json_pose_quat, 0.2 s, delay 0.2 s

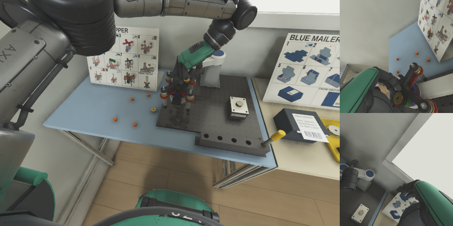R 478 -213 498, 0 -1 -100, 100 0 0, 96, tips 15 -12 123, 21 106 124, 4 106 125, -13 107 122, -28 104 102. L 518 34 191, 0 0 -100, 28 -96 0, 28, tips 15 -25 124, 23 -68 125, 6 -68 125, -10 -40 66, -22 -39 59. Base. Head 11 45. Camera 139 16 482, 59 14 -80, 19 -98 -3
{"right": {"position": [0.478, -0.213, 0.498], "rotation": [0.003, 0.707, 0.707, -0.001], "gripper": 0.096, "thumb": [0.015, -0.012, 0.123], "index": [0.021, 0.106, 0.124], "middle": [0.004, 0.106, 0.125], "ring": [-0.013, 0.107, 0.122], "little": [-0.028, 0.104, 0.102]}, "left": {"position": [0.518, 0.034, 0.191], "rotation": [0.001, -0.990, -0.140, 0.002], "gripper": 0.028, "thumb": [0.015, -0.025, 0.124], "index": [0.023, -0.068, 0.125], "middle": [0.006, -0.068, 0.125], "ring": [-0.010, -0.040, 0.066], "little": [-0.022, -0.039, 0.059]}, "base": [0.000, 0.000, 0.000], "head": [0.194, 0.784]}

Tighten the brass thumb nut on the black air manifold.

{"left": {"position": [0.517, 0.034, 0.191], "rotation": [0.001, -0.992, -0.129, 0.001], "gripper": 0.020, "thumb": [0.015, -0.029, 0.124], "index": [0.023, -0.063, 0.125], "middle": [0.006, -0.063, 0.125]}}
